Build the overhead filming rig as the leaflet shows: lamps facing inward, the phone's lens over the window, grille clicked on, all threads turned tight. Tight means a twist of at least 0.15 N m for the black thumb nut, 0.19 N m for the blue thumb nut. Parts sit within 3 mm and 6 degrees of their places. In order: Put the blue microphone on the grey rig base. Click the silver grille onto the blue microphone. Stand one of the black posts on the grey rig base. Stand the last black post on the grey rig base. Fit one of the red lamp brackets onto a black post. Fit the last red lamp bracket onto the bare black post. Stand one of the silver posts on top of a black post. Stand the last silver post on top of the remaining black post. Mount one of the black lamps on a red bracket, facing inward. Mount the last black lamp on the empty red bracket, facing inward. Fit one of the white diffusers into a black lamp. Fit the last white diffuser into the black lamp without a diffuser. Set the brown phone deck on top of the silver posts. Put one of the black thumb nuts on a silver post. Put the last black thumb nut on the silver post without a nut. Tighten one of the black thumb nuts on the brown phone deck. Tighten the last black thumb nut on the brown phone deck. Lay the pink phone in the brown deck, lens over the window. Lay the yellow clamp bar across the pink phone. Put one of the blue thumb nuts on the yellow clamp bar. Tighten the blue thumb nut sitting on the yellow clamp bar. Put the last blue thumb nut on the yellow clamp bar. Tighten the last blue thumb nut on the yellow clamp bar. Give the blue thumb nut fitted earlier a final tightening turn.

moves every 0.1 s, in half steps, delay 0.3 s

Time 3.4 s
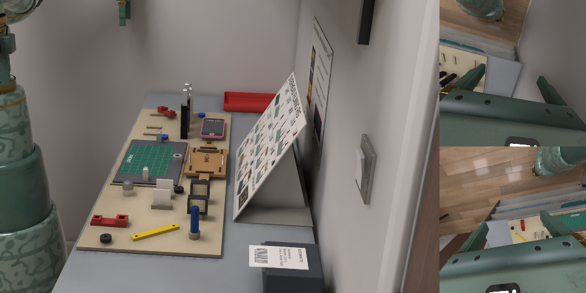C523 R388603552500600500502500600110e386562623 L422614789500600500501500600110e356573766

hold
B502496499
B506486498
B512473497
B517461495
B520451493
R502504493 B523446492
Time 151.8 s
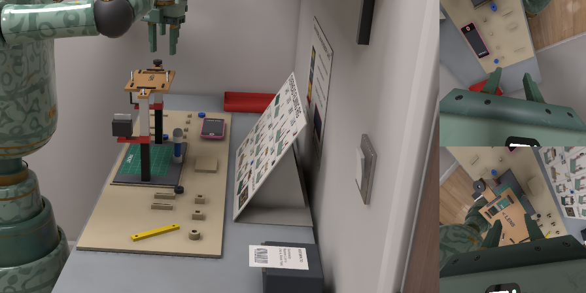C523 R468604650501600500587499451048e444566584 L465612733499600501421499561047e406561774

R513500443500588500500 L491490398
R513500443500586500500 L491496398
R513504443500586500500 L491502396
R513514445500586502500 L493506396
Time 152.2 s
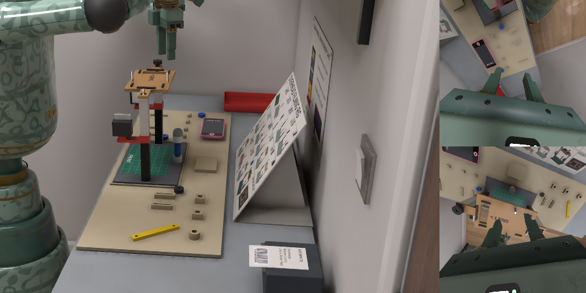C523 R471603638501600501540500408048e442561572 L464608714499600501421498561047e415554766

R513530447500582502500 L493510398
R511548449500576500500 L493516406
R510556451500574500500 L494520428498502498500
R512558453500572500500 L496520454
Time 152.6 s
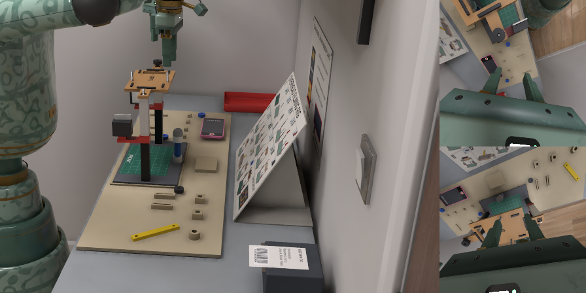C523 R473605626500600501477501403048e439556563 L462608692499600502421498562047e427548754

R512558453498572500500 L497514478
R510558453498572500500 L500506494498500500500
R510560453500574500500
R510562453500572500500
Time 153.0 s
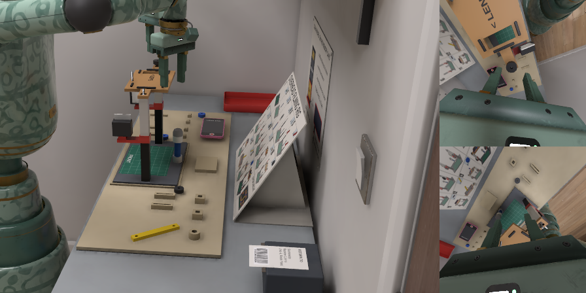C523 R476616616500600501429501430048e437559555 L461612676500600502422499562047e434546742

R510564453500570500500 L498498500
R510568457500564500500
R507580472500544500500
R503590484500524500500
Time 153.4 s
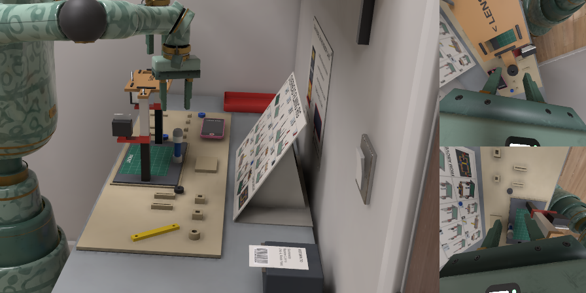C523 R479629606500600500403500477048e435563549 L461613675500600501422499562047e435547742

R500600494e508552510
R500606500500502498500
R498604502
R498596500
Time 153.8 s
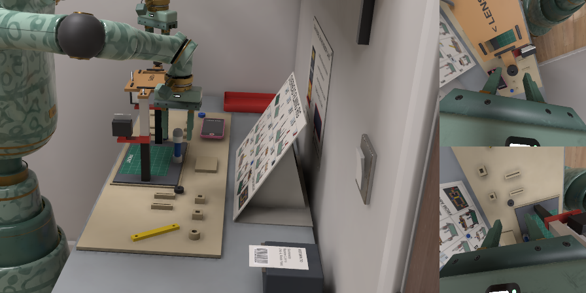C523 R480646599499600501401499511048e435571547 L461613675500600501422499562047e435547742

R498572500
R500548502
R500522502
hold
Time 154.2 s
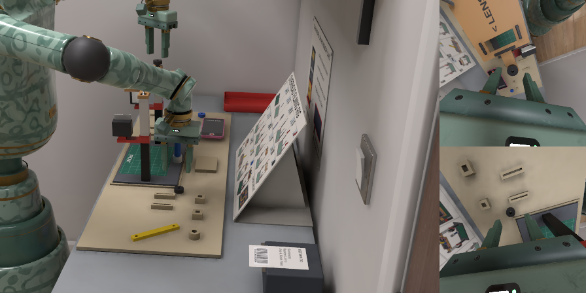C523 R480668599499600500401499513048e437584550 L461613676500600501422499562047e435547742

R498500500
hold
hold
hold
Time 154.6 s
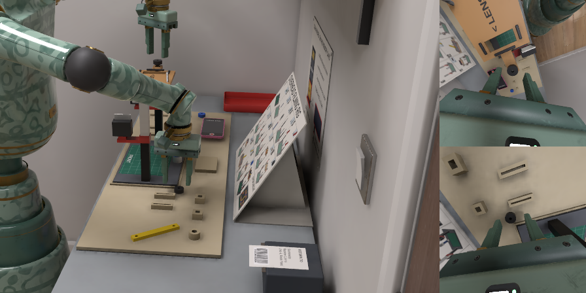C523 R481675599500600501401500512048e437588551 L461613676500600501422499562047e435547742

R504506502500498500500
R508516502500496500500
R506518502
R502516500
R498514500
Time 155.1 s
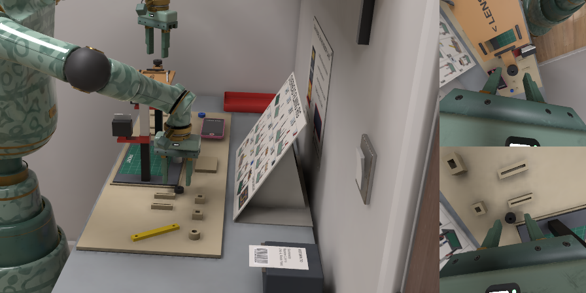C523 R481676599500600501401500512048e437589552 L461613675500600501422499562047e435547742

R498512500
R500508500
R500504500500500500460
R500502500500500500460
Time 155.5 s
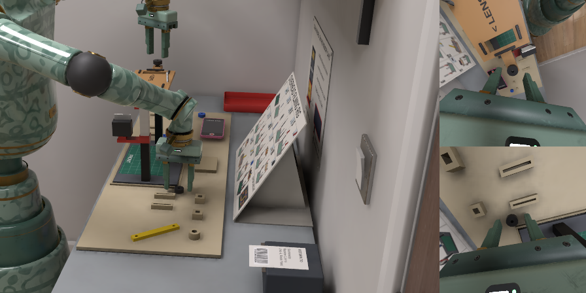C523 R482680599500600501401499511048e437591553 L461613675500600501422499562047e435547742

R498500500500500500460
R498500500500500500490
R498496500500500500490
R500486500500500500490
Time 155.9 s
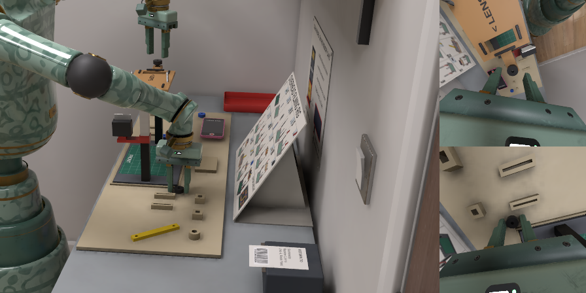C523 R482681599500600501401500511025e437592554 L461613676500600501422499562047e435547742

R500472500
R500448500
R500424500e501448484
R498404500e501436484
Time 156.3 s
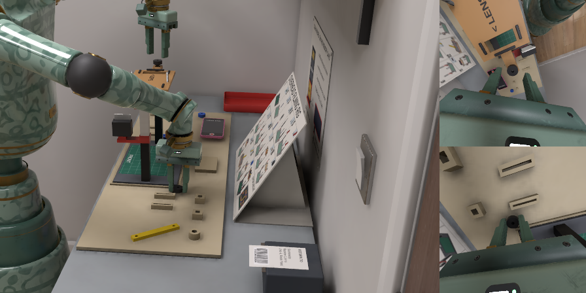C523 R482680599500600501401500510025e437592553 L461613676500600501422499562047e435547742

R498392500e497432482
R498388500e493434482
R498390500e493436488
R498400502500494500500
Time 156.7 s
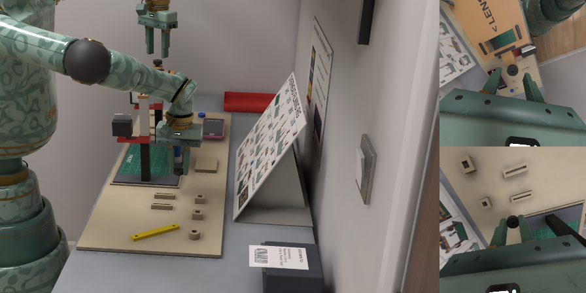C523 R482665599500600501401500510025e437582550 L461613675500600501422499562047e435547742

R494416504500482500500
R486432507498454502500
R479444511498426500500
R475450513500414500500
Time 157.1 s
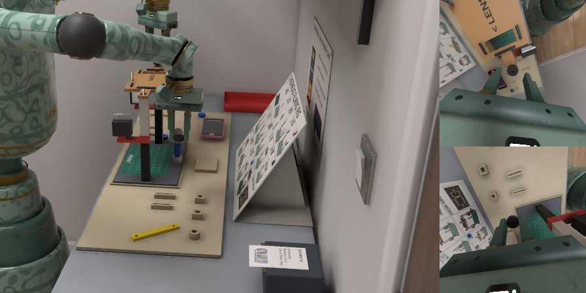C523 R481643600501600501400501509025e435569547 L461613675500600501422499562047e435547742

R473452513500412500500
R473454513498410500500
R473454513498408500500
R473456513498410500500
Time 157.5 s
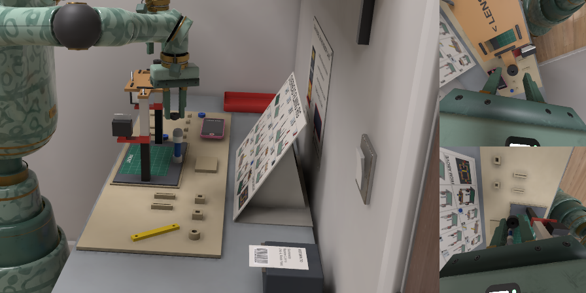C523 R478630602501600501407501463025e433565545 L461613676500600501422499562047e435547742

R473456513500410500500
R473458513500410500500
R473462513498408500500e500494502
R473468515498406500500
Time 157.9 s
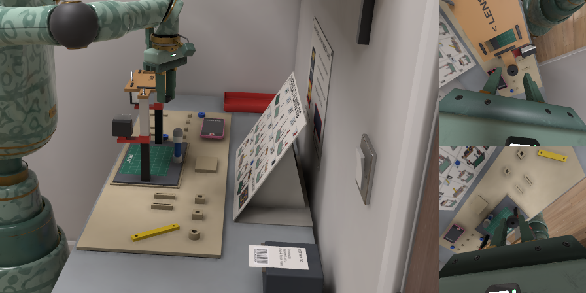C523 R472620604502600500451501413025e432564543 L461613676500600501422499562047e435547742

R471472515498406500500
R471484515498406500500
R473492513498404500500
R473500513498408500500
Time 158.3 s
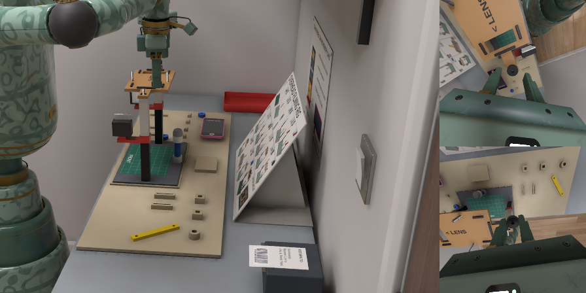C523 R466612607502600500517500401025e432563543 L461613675500600501422499562047e435547742

R475504513498416498500
R483512511498436500500
R488518507498460500500
R494514502500482500500
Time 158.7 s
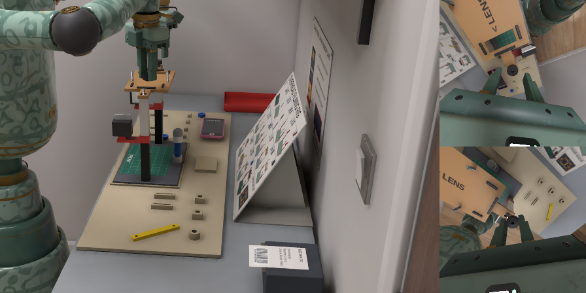C523 R460610610503600500576498435025e433568544 L461613675500600501422499562047e435547742

hold
hold
hold
R500506500500500502500
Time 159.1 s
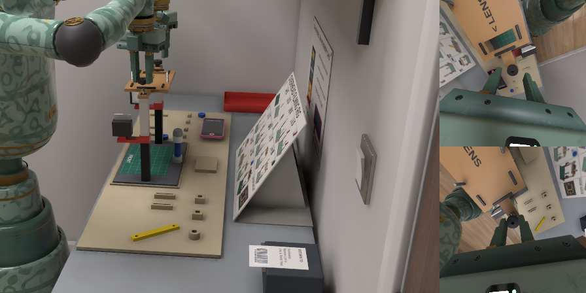C523 R458613612503600500593497464025e434573545 L461613676500600501422499562047e435547742

R500512500500496502500
R500512500500478502500
R498508500498458500500
R498506500498448500500
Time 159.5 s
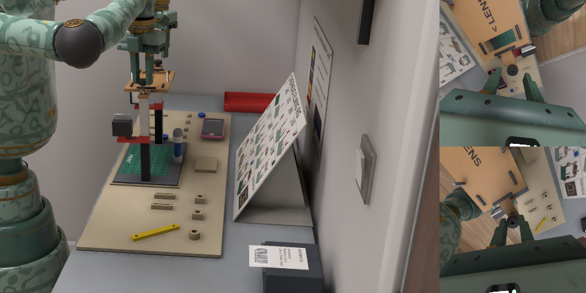C523 R458614612502600500594498465025e434573544 L461613676500600501422499562047e435547742

R498506500500446500500
R500508500500448500500
R500512500498448500500
R498510500498446500500
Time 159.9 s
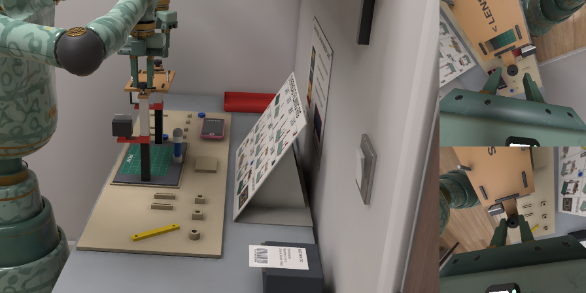C523 R458616612502600500600498495025e434577545 L461613676500600501422499562047e435547742

R498508500498450500500
R498504500500468500500
R498502500
hold
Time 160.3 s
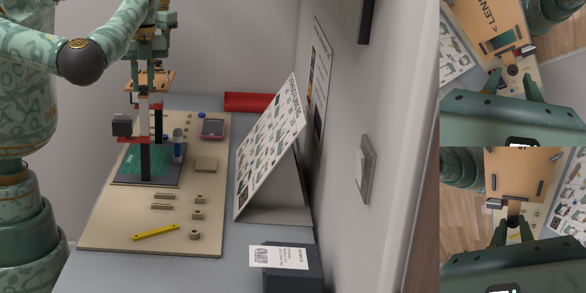C523 R458618612502600500594498533025e435583546 L461613676500600501422499562047e435547742

hold
L500500500500468498500
L500502500498434498500
L498504500498426498500e481444481
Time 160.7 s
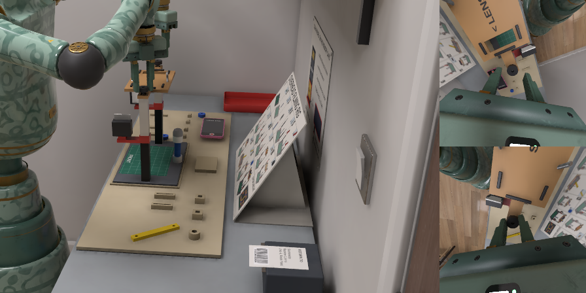C523 R458618612502600500591498542025e435585546 L461613676500600501422499562047e435547742

L498508500500440498500e472416461
L500512500500458496500e472420455
L500514500500478498500e485458471
L500516502e497488488
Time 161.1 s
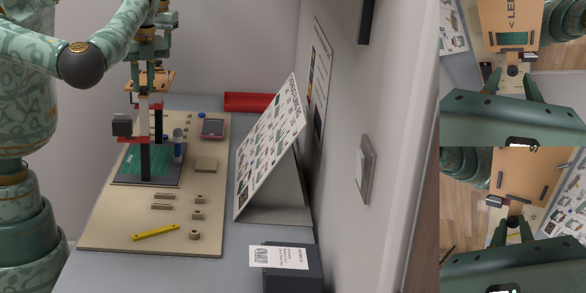C523 R458618612502600500591498542025e435585546 L461614676501600500403501525047e433541740

L500516502
L498512500
L498508498
L500504500500500498473
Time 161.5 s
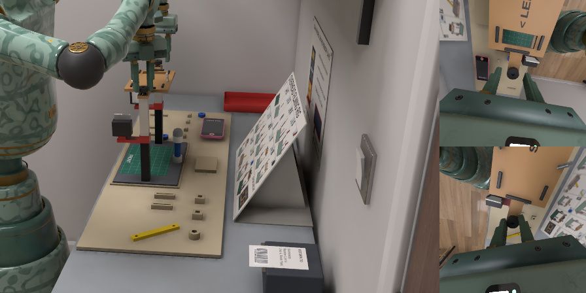C523 R458618612502600500591498542025e435585546 L461617676502600501401502510047e430531734

hold
hold
hold
R498502500500512500500 L498498500500512500500
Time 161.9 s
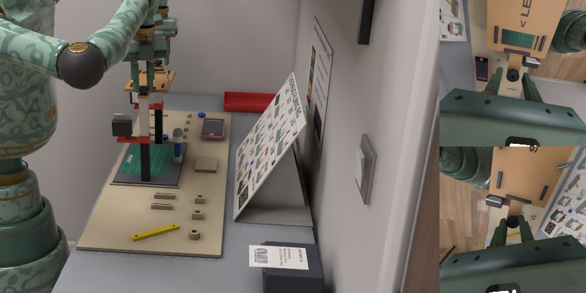C523 R458618612502600500591498542025e435585546 L461619676502600501401502510027e430531733

R498502500500554500500 L498498500500554500492
R498502500502598500500 L500498500502598500500
R498502498504620500500e495466488 L500498498504618500500
R500502498504622502500 L500498498504620500500
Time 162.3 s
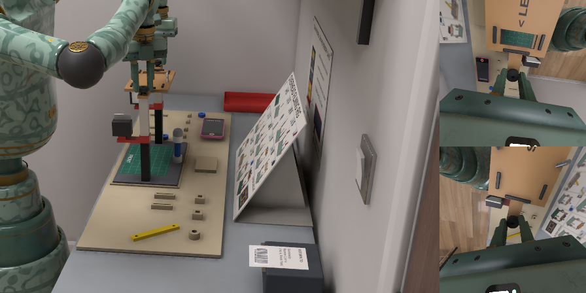C523 R458618612503600500594498535025e435585546 L461619676502600500402502518025e430532734

R500502498504622502500 L498500498502620500500
R498502498502622500500 L498500500502620500500
R498502498502622500500 L498500500504622500500
R498502498504622502500 L500500500504622500500
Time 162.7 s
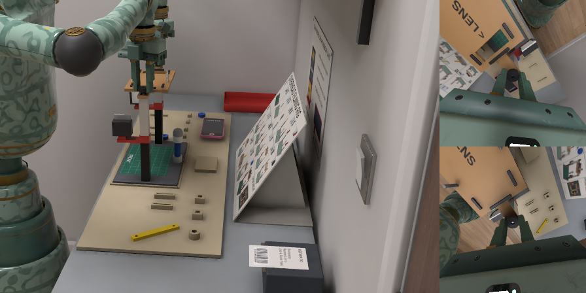C523 R458618612502600501588498453025e434577544 L461619675503600500449501586025e433540739

R498502498504622500500 L500498498504620500500
R498502498502622500500 L498498500504620500500
R498502498502622502500 L498498500504620500500
R498502498502622502500 L498500500504622500500
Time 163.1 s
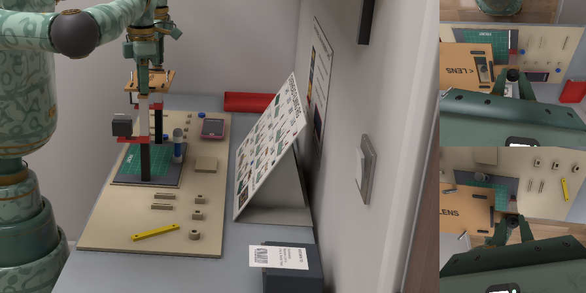C523 R458618612503600501518501402025e433568543 L461619675502600500536499593025e436549742

R498502498502620500500 L498500500504622500500
R498502498502620500500 L498500500504620500500
R496502498502622500500 L500500500504620500500
R496502500502622500500 L500500500504620500500
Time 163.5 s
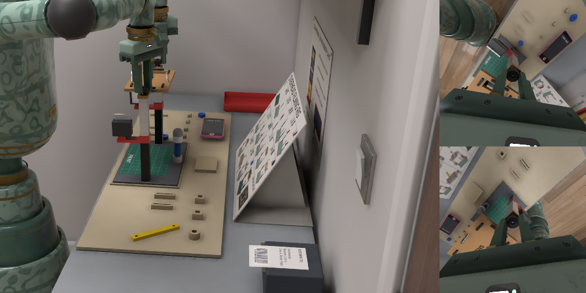C523 R458618612503600501434503425025e431559543 L461619675502600500595498530025e437557744

R498502500502620502500 L498498500502620500500
R498502500504620502500 L498498500502622500500
R496502500504620500500 L500498500504622500500
R496502500502620500500 L500500500504620498500
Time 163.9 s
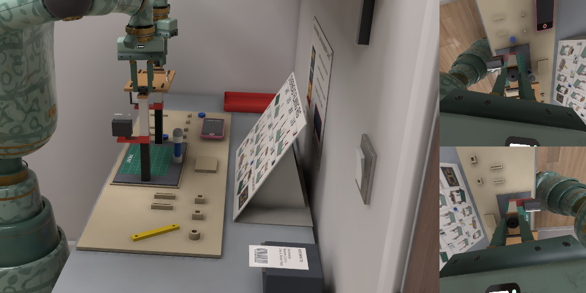C523 R458618612504600500400504504025e430550545 L461619675502600500584499445025e439565745

R498502500502622502500 L498500500502620498500e504546496
R498502500504622502500 L498500500502622500500
R498502500504620500500e489466521 L500500500502622500500
R498502500502620500500e495480514 L500498500504620500500
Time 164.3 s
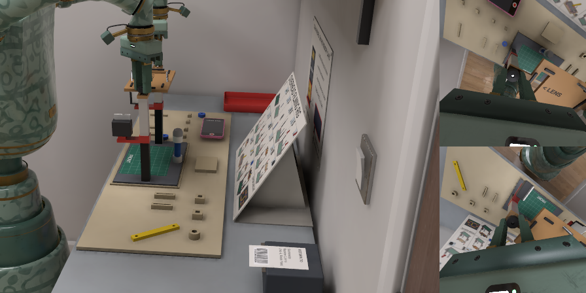C523 R458618612503600500440502580025e428541549 L461619675502600500510500400025e440572744

R498502500502620500500e498492506 L498498500504620500500
R498502500504622500500e500498502 L500500500502620500500
R498502500504622500500e500498502 L500500500502620500500e500514496
R498502500502620502500 L498500498504620500500
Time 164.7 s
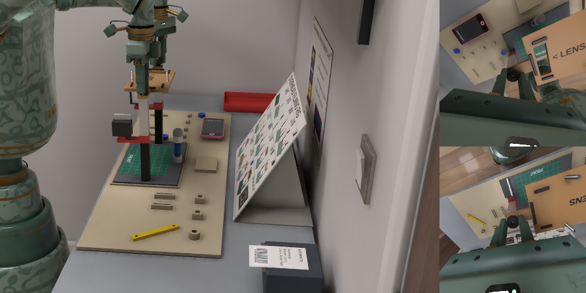C523 R458618612502600500525500597025e426534553 L461619676502600500428502430025e440582743

R498502500502620502500 L498498498504622500500
R498502500502610500500 L498498500502610500500
R498502500500566500500 L500498500500566500500
R498502498500524500500 L500500500500524500500
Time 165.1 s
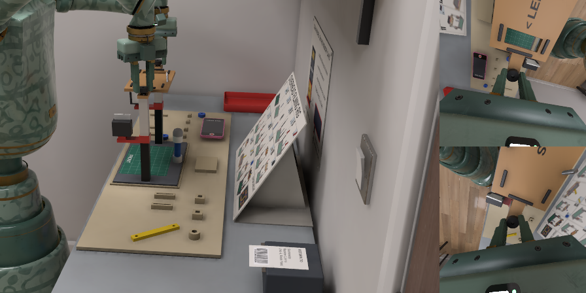C523 R458618612502600501591498541025e425532555 L461619675502600500401502512025e441587741

R498502498
hold
L498498500
R498502500498498502519 L498498500500500500519
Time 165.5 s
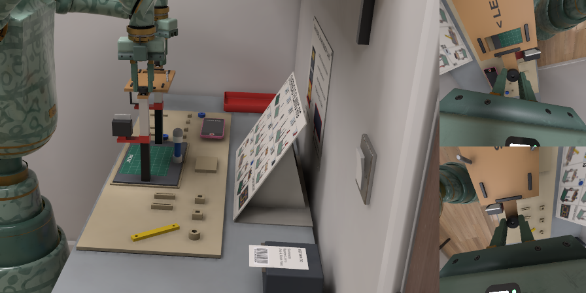C523 R458618612502600501600498500025e423527559 L461619675502600499414502551025e440591740

hold
hold
R500498500500498500500
R498498502500486500500 L498500500500488500500
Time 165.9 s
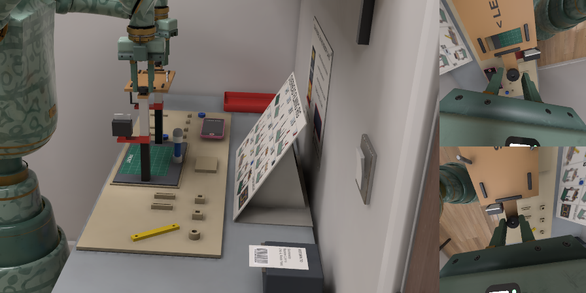C523 R458619612502600500600498500041e423527559 L461619675502600499414502551044e440591740

R498498502500444498500 L498500500500444500500
R498498500498402498500 L500500500498402500500
R500498498498384500500 L500498500496382500500
R500500498498380500500 L498498500496380500500
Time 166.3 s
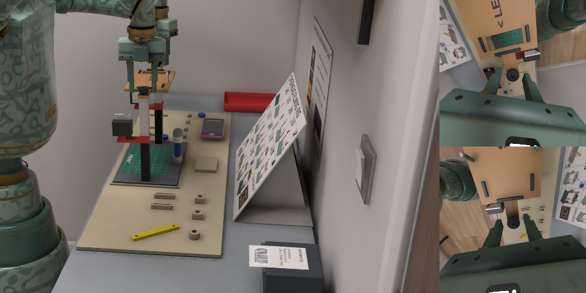C523 R458619612502600500600498509044e423527559 L461619675502600500410502544044e441590740

R500500500498378500500 L498498500498380500500e499464510
R500500500496378500500 L498500500498380500500
R500498500496380500500 L498500500496380500500
R498498500498380500500 L500498500496380500500
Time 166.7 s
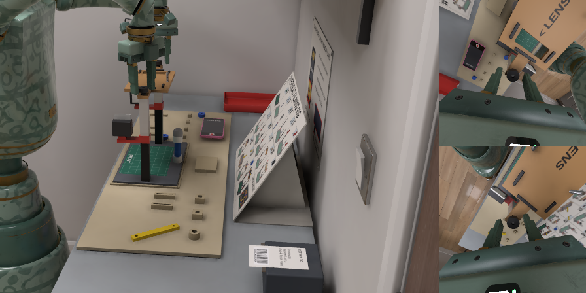C523 R458618612502600501558498581044e426536552 L461619676502600500408502461044e440582743

R498500500498380500500 L498498500496380500500
R498500500498380500500 L498498500498378500500
R500500500496380498500 L498498500498378500500
R500500500496380498500 L500498500498380500500
